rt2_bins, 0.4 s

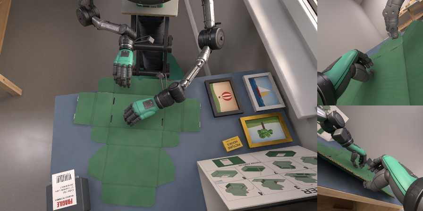R 465 -50 890, 68 1 -73, 73 3 68, 40, tips 15 16 125, 21 71 126, 4 72 126, -12 72 121, -27 74 109. L 600 -24 845, 24 -49 -84, -37 75 -54, 11, tips 14 -38 122, 21 -64 125, 4 -64 125, -12 -65 122, -28 -67 109. Base. Camera 881 113 1626, -40 -3 -92, -8 100 0

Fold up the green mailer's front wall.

0 153 128 133 128 138 132 240 129 144 122 128 115 124 128 121 126 128 122 128 128 121 128 128 128 128 128 128 128 158 129 134 128 128 128 128 128 128 128 128 128 128 128 128 128 128 128 128
